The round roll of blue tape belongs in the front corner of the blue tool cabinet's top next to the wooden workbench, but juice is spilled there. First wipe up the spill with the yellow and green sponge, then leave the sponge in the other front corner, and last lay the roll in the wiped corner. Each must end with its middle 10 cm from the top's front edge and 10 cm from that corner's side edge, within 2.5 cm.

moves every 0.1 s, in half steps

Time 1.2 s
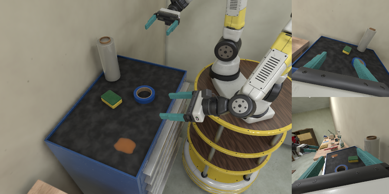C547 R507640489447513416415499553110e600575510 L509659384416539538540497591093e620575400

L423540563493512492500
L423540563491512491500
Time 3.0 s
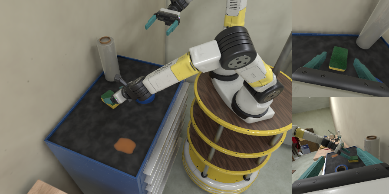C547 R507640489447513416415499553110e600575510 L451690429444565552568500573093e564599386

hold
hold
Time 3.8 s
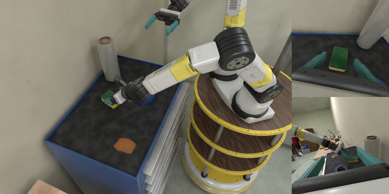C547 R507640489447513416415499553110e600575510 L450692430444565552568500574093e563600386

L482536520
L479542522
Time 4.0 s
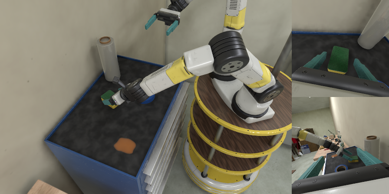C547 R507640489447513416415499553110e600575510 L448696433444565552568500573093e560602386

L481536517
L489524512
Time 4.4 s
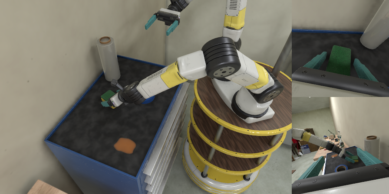C547 R507640489447513416415499553110e600575510 L445701435444565552568500573093e555607386

L503498499
L503498499500498500460
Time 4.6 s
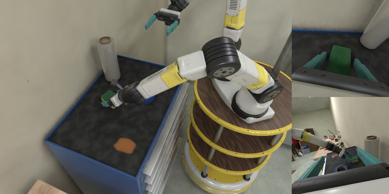C547 R507640489447513416415499553110e600575510 L445701435444565552568500574093e555607386

L503498499500498500460
L502498501499500502460
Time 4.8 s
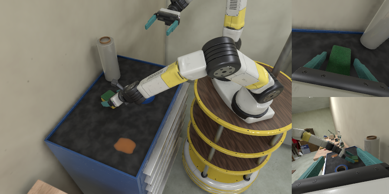C547 R507640489447513416415499553110e600575510 L445701435444565551567500574083e555607386

hold
L503498499500500500480
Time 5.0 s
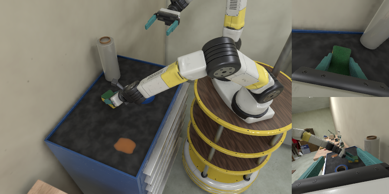C547 R507640489447513416415499553110e600575510 L445701435443565551567500574055e555607386

hold
hold
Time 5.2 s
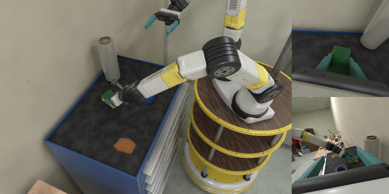C547 R507640489447513416415499553110e600575510 L445701435444565551567500574055e555607386

L501500498500500500496
hold
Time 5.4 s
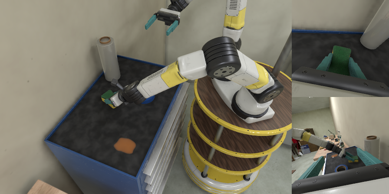C547 R507640489447513416415499553110e600575510 L445701435444565551567500574053e555607386

L503500499
hold
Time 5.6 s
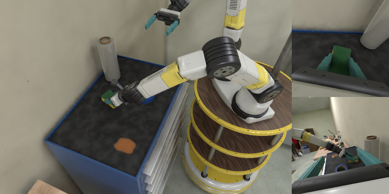C547 R507640489447513416415499553110e600575510 L445701435444565551567500574053e555607386

hold
L504488493500494500496
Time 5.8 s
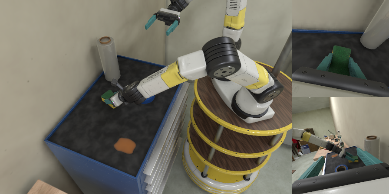C547 R507640489447513416415499553110e600575510 L445701435443565551567500574051e555607386

L504476484500486500509
L507468474500480500500
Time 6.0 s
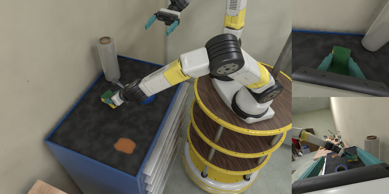C547 R507640489447513416415499553110e600575510 L445699433441565548563500577050e557605386

L507478479500486500500
hold
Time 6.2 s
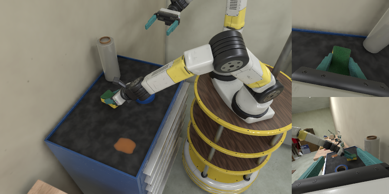C547 R507640489447513416415499553110e600575510 L446696431438565545559500581053e560602386

hold
hold
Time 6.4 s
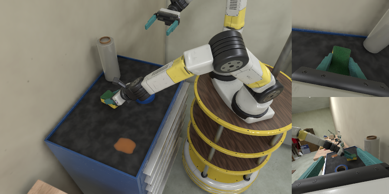C547 R507640489447513416415499553110e600575510 L446696431438565545559500581053e560602387

L504490493500494500500
L505484482500486500500
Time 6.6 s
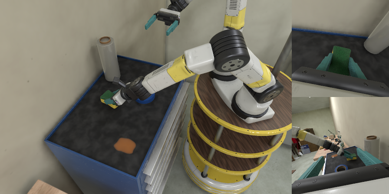C547 R507640489447513416415499553110e600575510 L446695429437565543556500583053e560601387

L510480465500476500500
L515482444500470500500
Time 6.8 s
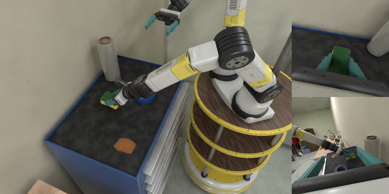C547 R507640489447513416415499553110e600575510 L447694426434565538550500587053e563599387

L519488424500468500500
L522496414500468500500
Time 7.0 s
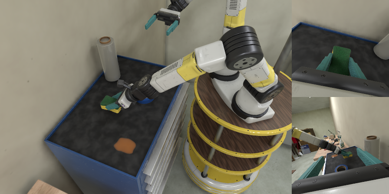C547 R507640489447513416415499553110e600575510 L449692416429565527535500594053e567597383

L524500415500466500500
L523498417500466500500
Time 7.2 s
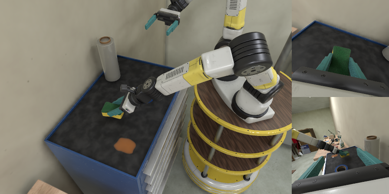C547 R507640489447513416415499553110e600575510 L451692406426565517523500597053e571598377

L524500415500466500500
L524502415499466502500
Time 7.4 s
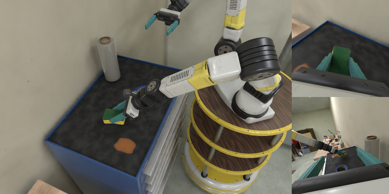C547 R507640489447513416415499553110e600575510 L453692399425565510513500599053e575599371

L523508421499466502500
L519514435500468500500
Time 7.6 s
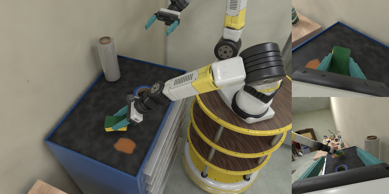C547 R507640488447513416415499553110e600575510 L456694388424565498497500600053e577600367

L514518458500476500500
L509516475498484499500
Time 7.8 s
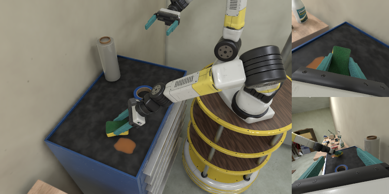C547 R507640488447513416415499553110e600575510 L457696384424565491489500599053e577601366

L504510489498490499500
hold
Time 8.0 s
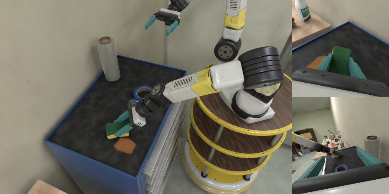C547 R507640488447513416415499553110e600575510 L457697383425565489486500599053e576602365

hold
hold
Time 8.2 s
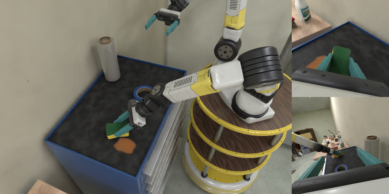C547 R507640488447513416415499553110e600575510 L457697383425565489486500599053e576602366

hold
hold
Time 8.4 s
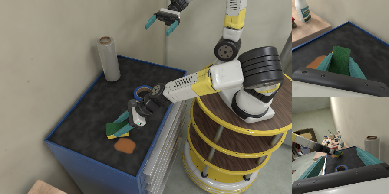C547 R507640488447513416415499553110e600575510 L457697383425565489486500599053e576602366

hold
L501496503
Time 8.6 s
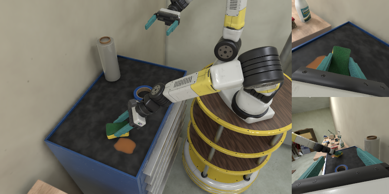C547 R507640488447513416415499553110e600575510 L457697383425565489486500599053e576602366

hold
hold
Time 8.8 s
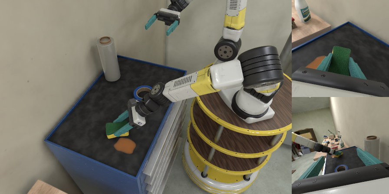C547 R507640488447513416415499553110e600575510 L457696384425565489486500599053e576602366

hold
L504514500
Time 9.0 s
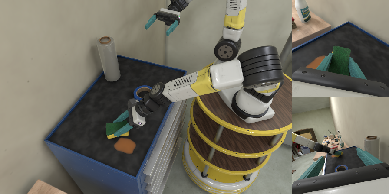C547 R507640488447513416415499553110e600575510 L457696383425565489486500599053e576602366

L504530497
L504526480
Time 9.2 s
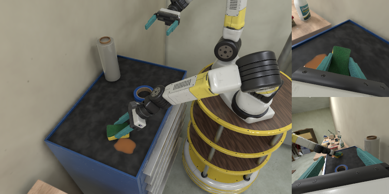C547 R507640489447513416415499553110e600575510 L457700383425565489486501599053e575604364

L509516459
L512506445
